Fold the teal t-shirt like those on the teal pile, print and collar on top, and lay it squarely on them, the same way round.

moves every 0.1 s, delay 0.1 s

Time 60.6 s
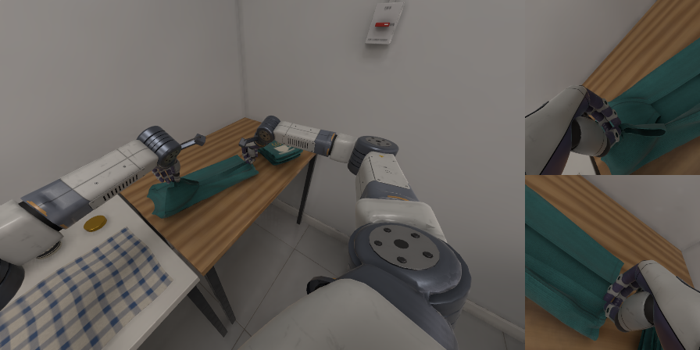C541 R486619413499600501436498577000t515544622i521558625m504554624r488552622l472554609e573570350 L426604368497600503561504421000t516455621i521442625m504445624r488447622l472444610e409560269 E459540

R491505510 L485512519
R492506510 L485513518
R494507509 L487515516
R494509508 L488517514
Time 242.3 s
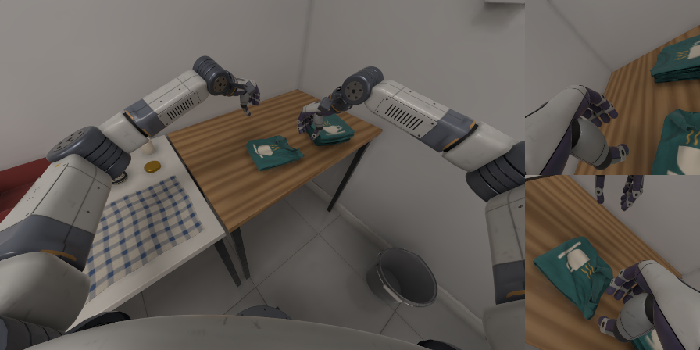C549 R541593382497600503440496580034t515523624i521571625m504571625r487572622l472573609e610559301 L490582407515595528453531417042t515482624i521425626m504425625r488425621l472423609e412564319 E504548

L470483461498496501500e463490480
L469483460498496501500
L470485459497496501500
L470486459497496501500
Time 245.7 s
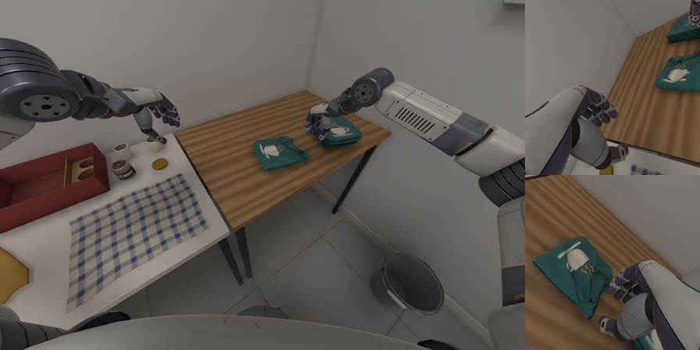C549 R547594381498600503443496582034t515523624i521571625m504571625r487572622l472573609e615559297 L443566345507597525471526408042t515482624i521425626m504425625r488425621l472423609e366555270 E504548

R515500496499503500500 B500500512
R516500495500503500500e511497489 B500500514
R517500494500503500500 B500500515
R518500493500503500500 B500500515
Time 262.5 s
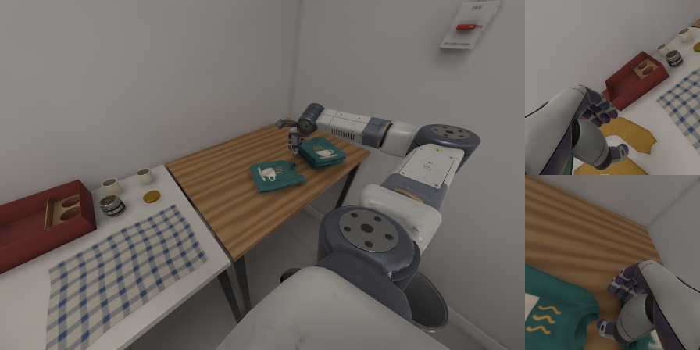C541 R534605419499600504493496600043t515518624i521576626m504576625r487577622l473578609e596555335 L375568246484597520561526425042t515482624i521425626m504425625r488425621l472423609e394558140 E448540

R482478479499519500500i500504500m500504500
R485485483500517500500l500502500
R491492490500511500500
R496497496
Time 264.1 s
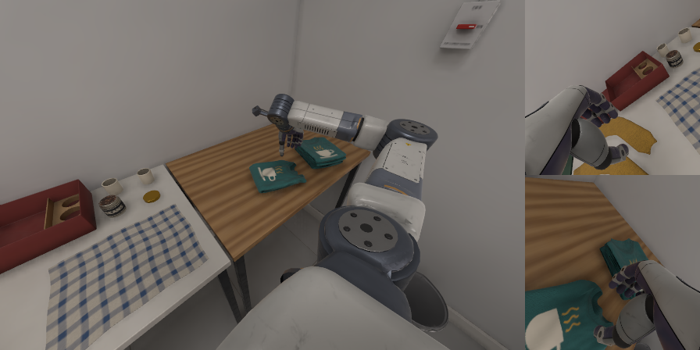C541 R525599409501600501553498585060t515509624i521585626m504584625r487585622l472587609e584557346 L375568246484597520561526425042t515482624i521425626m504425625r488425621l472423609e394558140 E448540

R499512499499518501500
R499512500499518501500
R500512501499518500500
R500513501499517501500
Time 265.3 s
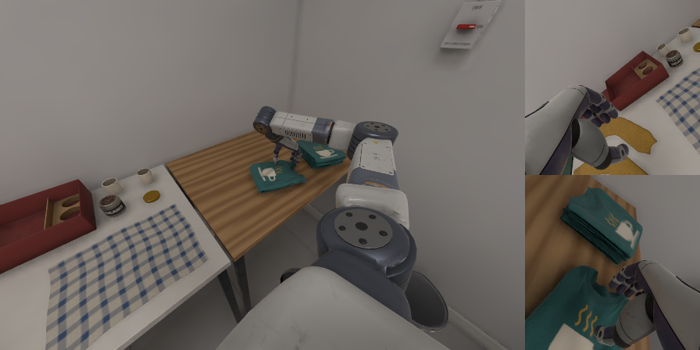C541 R525614409497600499593503535060t515509624i521585626m504584625r487585622l472587609e572561354 L375568246484597520561526425042t515482624i521425626m504425625r488425621l472423609e394558140 E448540

R500504500
hold
hold
hold
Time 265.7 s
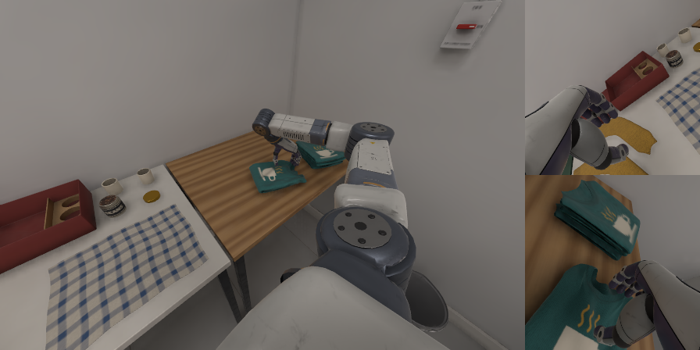C541 R525615409497600499595503530060t515509624i521585626m504584625r487585622l472587609e570562355 L375568246484597520561526425042t515482624i521425626m504425625r488425621l472423609e394558140 E448540

hold
R500504500
R500509500
R499514500
R499517500
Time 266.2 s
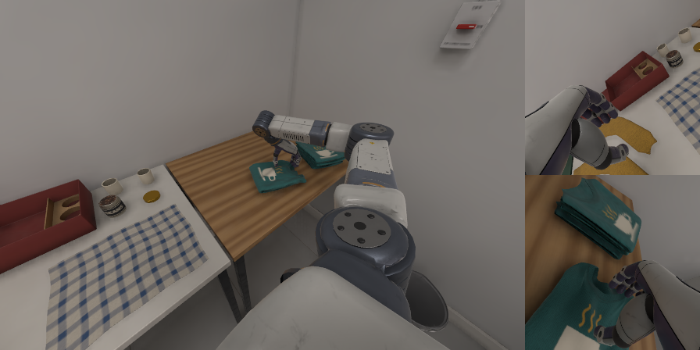C541 R525618409497600499595503530060t515509624i521585626m504584625r487585622l472587609e570562355 L375568246484597520561526425042t515482624i521425626m504425625r488425621l472423609e394558140 E448540

R499519500
R499519500e497500502
R499519499
R499517499
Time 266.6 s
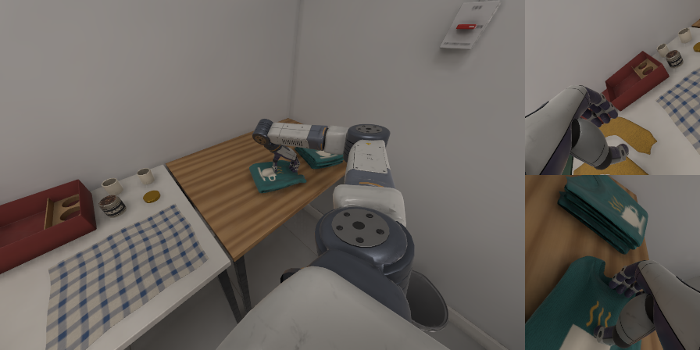C541 R525625409497600499595503530060t515509624i521585626m504584625r487585622l472587609e569563355 L375568246484597520561526425042t515482624i521425626m504425625r488425621l472423609e394558140 E448540

R499516499
R500512500
R500508500
Rr500497500l500497500
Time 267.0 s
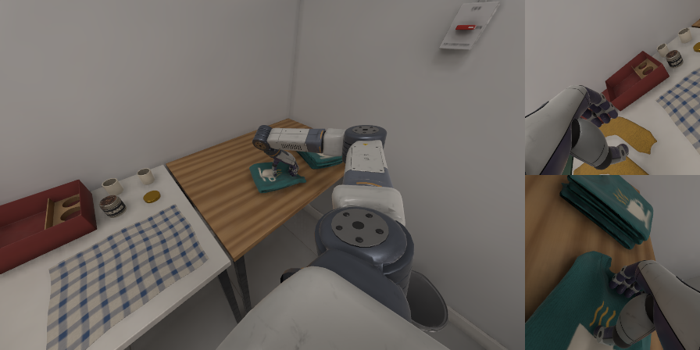C541 R524630409497600500595503530060t515509624i521584626m504584625r487585622l472587609e569564356 L375568246484597520561526425042t515482624i521425626m504425625r488425621l472423609e394558140 E448540

Rt500509500i500496500m500498501r500494500l500494500
Rt500517498i500492499m500496500
Rt501524497i499489499m500494500
Rt501522497i500489499m500493500r500495500l500497500
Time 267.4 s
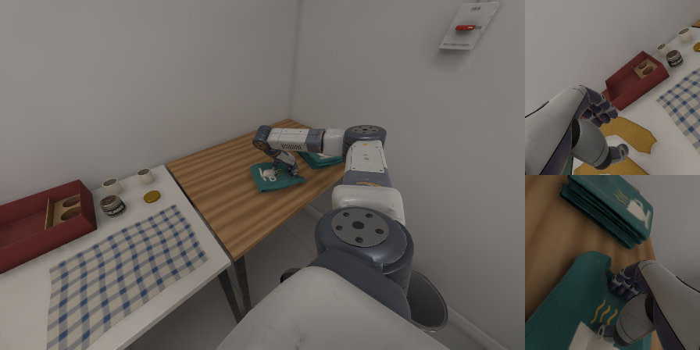C541 R524630409497600499595503530049t515517624i521579625m504582625r487581622l472581609e569564356 L375568246484597520561526425042t515482624i521425626m504425625r488425621l472423609e394558140 E448540

Rt501513498m500493500r500493500l500495500
Rt500504500m500494500r500493500l500494500
Rt500498501i500499500m500497500r500496500l500497500
Rt499491502i500504501m500501501r500501500l500502500
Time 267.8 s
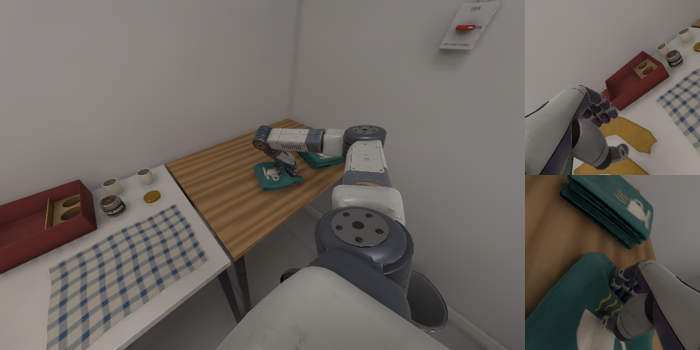C541 R524630409497600499595503531029t516529622i521571625m504575624r487575622l472576609e568564356 L375568246484597520561526425042t515482624i521425626m504425625r488425621l472423609e394558140 E448540

Rt499487502i500506501m500503501r500504500l500505500
Rt499486501i500506500m500504501r500504500
Rt500487501i500504500r500504500
Rt500488501i500502500m500504502
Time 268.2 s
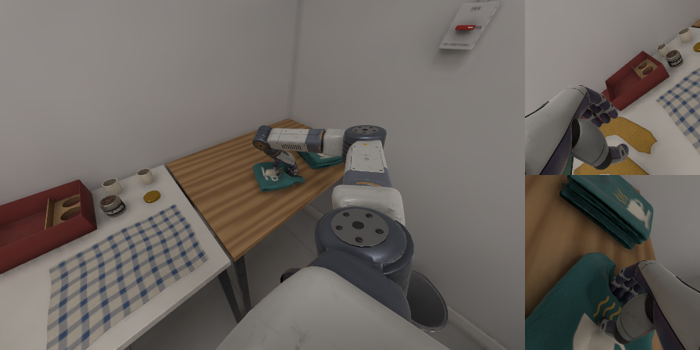C541 R524630409497600499595503530041t515521624i521577625m504576624r487578622l472580610e568564356 L375568246484597520561526425042t515482624i521425626m504425625r488425621l472423609e394558140 E448540

Rt500490501
Rt500498501m500502501r500496500l500496500
Rt501509499i500496499m500499500r500494500l500495500
Rt501519497i500492499m500497500r500494500
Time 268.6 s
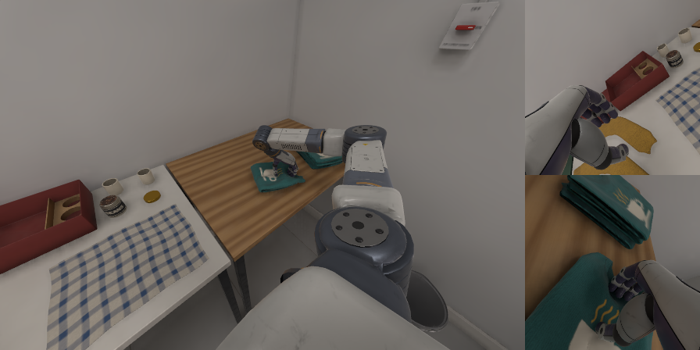C541 R524630409496600499595504530047t515515624i521578625m504576625r487578622l472578609e569564356 L375568246484597520561526425042t515482624i521425626m504425625r488425621l472423609e394558140 E448540

Rt502524495i500489498m500496499
Rt501521496i500491499m500496500r500497500l500498500
Ri500493499m500495500r500495500l500496500
Rm500495500r500494500l500495500
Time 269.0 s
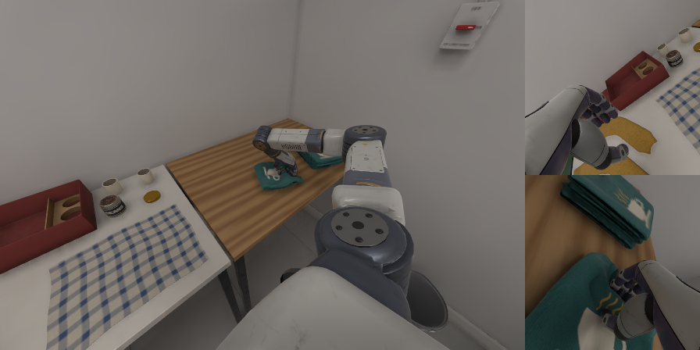C541 R524630409497600499595503531022t516534621i521569624m504573624r487573622l472574609e569564356 L375568246484597520561526425042t515482624i521425626m504425625r488425621l472423609e394558140 E448540

Rt500504500r500494500l500495500
Ri500496500m500497500r500495500l500496500
hold
Rt500507498i500495499m500497500r500496500l500498500
Rt501511497i499492499m500495500l500498500
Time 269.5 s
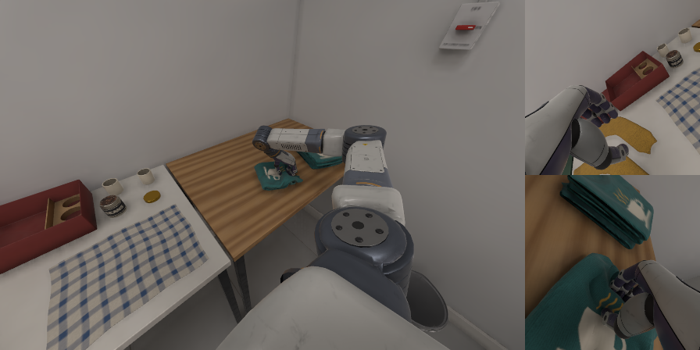C541 R524630409497600499595503531018t516535622i521567624m504569624r487568622l472568610e568564356 L375568246484597520561526425042t515482624i521425626m504425625r488425621l472423609e394558140 E448540

Rt501512496i499492498r500496500
Rt501513496m500495500l500498500
Rt501513496i500492498r500496499l500498500
Rm501496499
Rt501513496i500492498m501495499r500496499l501498500
Rt501514495i500491498
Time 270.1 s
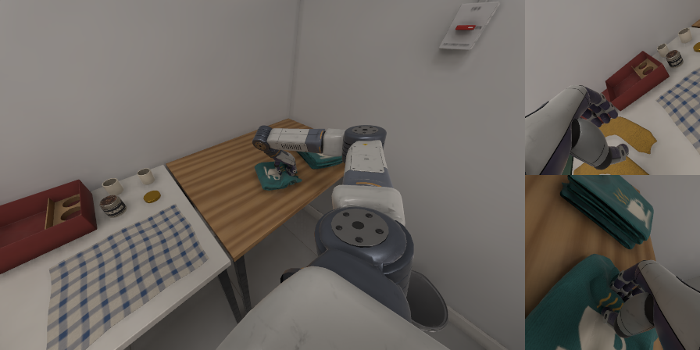C541 R524630409497600499595503531014t516536622i521564624m504566624r487565622l472565610e568564356 L375568246484597520561526425042t515482624i521425626m504425625r488425621l472423609e394558140 E448540

hold
Rr501496500
Rl500499500
Rm500495499
hold
R500506501
Rt501515495i499491497
hold
hold
Rl500499500
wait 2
R500502500t502518493i500489497m500494498
R500497500t502519493
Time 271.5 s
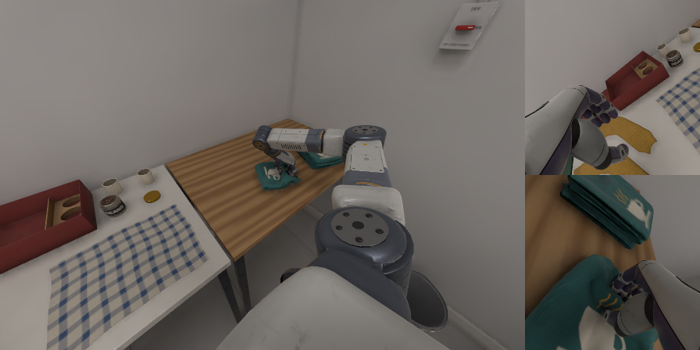C541 R524630409497600499595503531013t516536622i520564625m504564624r488564623l473562610e568564356 L375568246484597520561526425042t515482624i521425626m504425625r488425621l472423609e394558140 E448540

R500492501500500499500r500496499
R499487500t502518493i500488497
R498482499i500488496m500494498r500496499l500499500
R498480499500500499500t502518493i500487496
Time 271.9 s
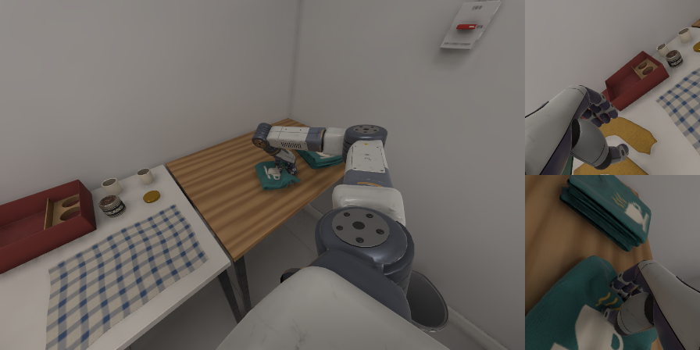C541 R524627409498600499595503531010t516538622i521563625m504563624r487562622l473562610e569564356 L375568246484597520561526425042t515482624i521425626m504425625r488425621l472423609e394558140 E448540

R498479499r500496499
R497480499500499499500t501519492l500499500
R497481499501499499500i499487496m500494498
R497483499501498499500
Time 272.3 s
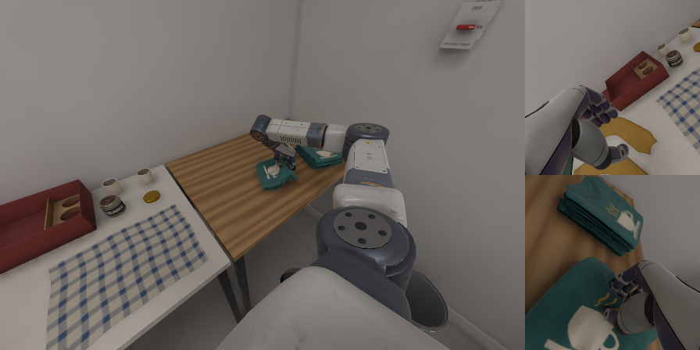C541 R523619408499600499595502531010t516538623i522563625m504562624r487561622l473561610e569563356 L375568246484597520561526425042t515482624i521425626m504425625r488425621l472423609e394558140 E448540

R497487499500498499500
R497491499l500499500
R498495499t502520492m501494498
hold
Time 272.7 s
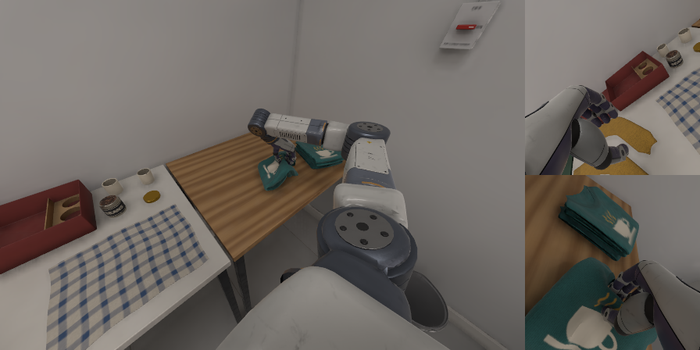C541 R522614408500600500594500533010t516538623i521563625m504562624r487561622l473560610e568562356 L375568246484597520561526425042t515482624i521425626m504425625r488425621l472423609e394558140 E448540

hold
Rr500497499
Rm500493498
R500498500500499500500
R500494500
R500489501500498500500i499486496l500499500
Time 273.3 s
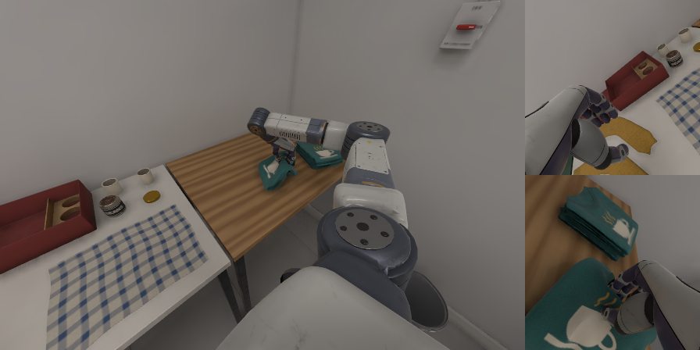C541 R522613408500600500594500534009t517538623i521563625m504562625r487560622l473560610e568562356 L375568246484597520561526425042t515482624i521425626m504425625r488425621l472423609e394558140 E448540

R500486501500497500500i499486495
R500484500500497500500t501521491r501497500
R500483500500496500500
R500481500500495500500
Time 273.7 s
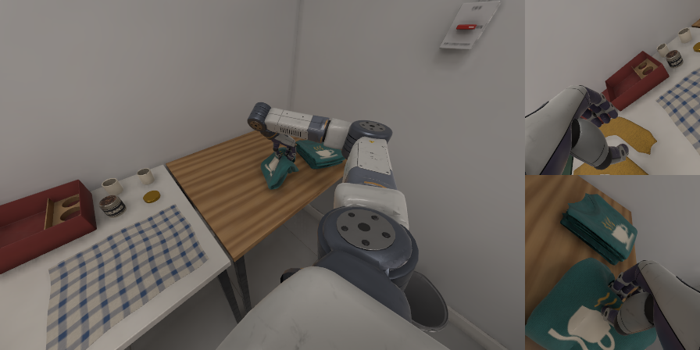C541 R522608408500600500593500537009t517538623i521563625m504562625r487560622l472559610e569561356 L375568246484597520561526425042t515482624i521425626m504425625r488425621l472423609e394558140 E448540

R500481500500494500500r500497499
R501481500500494500500
R502481501500493499500
R503481502501492499500
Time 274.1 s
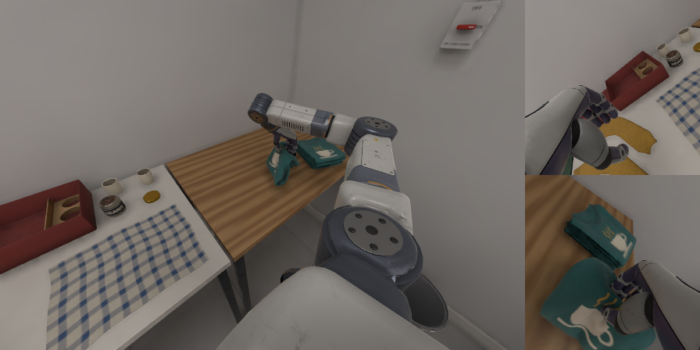C541 R522600408500600500590500544009t517538623i521563625m504561625r487559623l472559610e570559355 L375568246484597520561526425042t515482624i521425626m504425625r488425621l472423609e394558140 E448540

R505481503501490499500
R509480504501489499500
R512480505501488498500
R513482506502487498500
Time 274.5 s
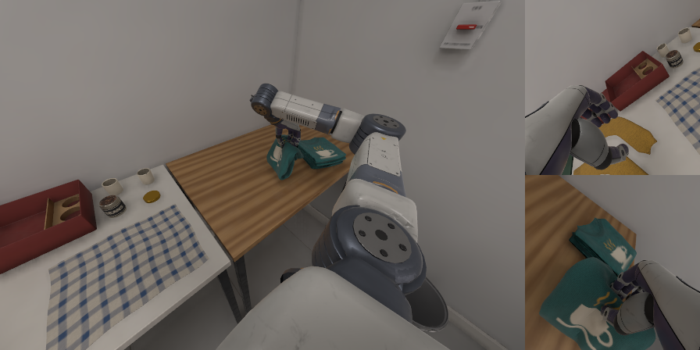C541 R524593409501600501583499555009t517538623i520563625m504561625r487559623l472559610e574557353 L375568246484597520561526425042t515482624i521425626m504425625r488425621l472423609e394558140 E448540

R515485507502486498500
R516487508502486498500
R516491508501486499500
R516493508501486499500e518506487
